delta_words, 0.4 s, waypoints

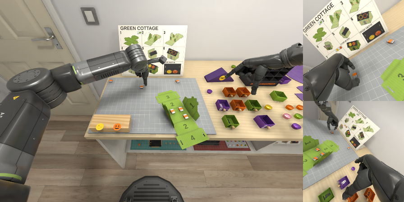R 363 311 364, -13 99 -7, -50 0 87, 72, tips 15 -12 123, 15 106 124, 6 44 75, -10 40 66, -21 39 60. L -32 411 503, 6 100 0, 2 0 -100, 19, tips 15 -23 124, 15 -70 125, 7 -43 74, -10 -41 66, -21 -39 59. Base. Head 0 45. Camera 493, 0 76 65, 100 0 0

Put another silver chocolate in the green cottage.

R right 0 close 1t500500501i500500500m500500500r500500500l500500500 L left 31 down 19 away 24 cw 2 close 1t500501500i500500500m500500500l500500500 B500500500 E500500
